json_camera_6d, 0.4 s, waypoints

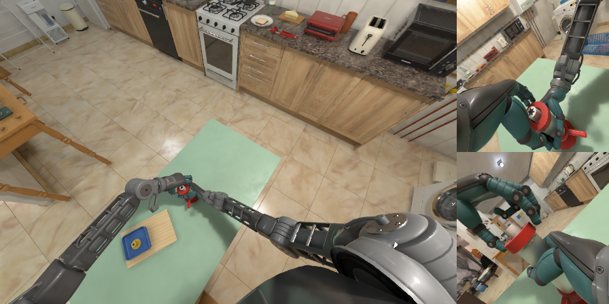R -258 226 804, -92 38 3, -33 -84 42, 0, tips 16 41 121, 21 59 122, 5 49 123, -12 56 119. L -225 173 742, -1 44 90, -81 53 -27, 69, tips 15 -5 124, 24 -89 126, 6 -89 125, -10 -40 66. Base. Camera 1740, 0 -44 -90
{"right": {"position": [-0.258, 0.226, 0.804], "rotation": [-0.186, -0.378, -0.907, -0.335, -0.843, 0.421], "gripper": 0.000, "thumb": [0.016, 0.041, 0.121], "index": [0.021, 0.059, 0.122], "middle": [0.005, 0.049, 0.123], "ring": [-0.012, 0.056, 0.119]}, "left": {"position": [-0.225, 0.173, 0.742], "rotation": [0.592, 0.726, -0.349, -0.806, 0.526, -0.272], "gripper": 0.069, "thumb": [0.015, -0.005, 0.124], "index": [0.024, -0.089, 0.126], "middle": [0.006, -0.089, 0.125], "ring": [-0.010, -0.040, 0.066]}, "base": [0.000, 0.000, 0.000]}

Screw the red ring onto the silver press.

{"right": {"position": [-0.258, 0.226, 0.804], "rotation": [-0.202, -0.373, -0.906, -0.333, -0.844, 0.422], "gripper": 0.000, "thumb": [0.017, 0.063, 0.112], "index": [0.021, 0.052, 0.120], "middle": [0.005, 0.043, 0.120], "ring": [-0.012, 0.053, 0.118]}, "left": {"position": [-0.225, 0.176, 0.743], "rotation": [0.951, 0.281, -0.127, -0.308, 0.850, -0.428], "gripper": 0.069, "thumb": [0.015, -0.005, 0.124], "index": [0.023, -0.089, 0.126], "middle": [0.006, -0.088, 0.125], "ring": [-0.010, -0.040, 0.065]}, "base": [0.000, 0.000, 0.000]}
